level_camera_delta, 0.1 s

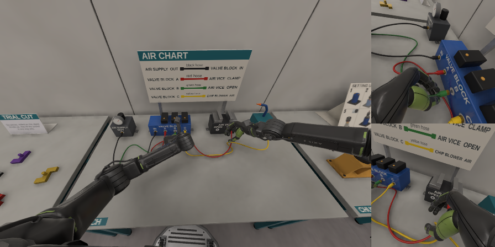R 229 509 414, -42 91 0, -3 -1 100, 28, tips 15 25 124, 24 68 125, 7 68 125, -10 40 66, -22 39 59. L -67 580 469, 19 67 72, 95 -30 3, 5, tips 15 -35 125, 24 -56 126, 7 -55 126, -10 -40 66, -22 -39 60. Base. Camera 628, 0 70 71, 100 0 0

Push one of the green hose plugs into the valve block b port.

R500500500500500500499t500500500m500501500r500500500l500500500 L500500502500500500495t500499498i499501499m500505499r500500500l500500500 B500500500
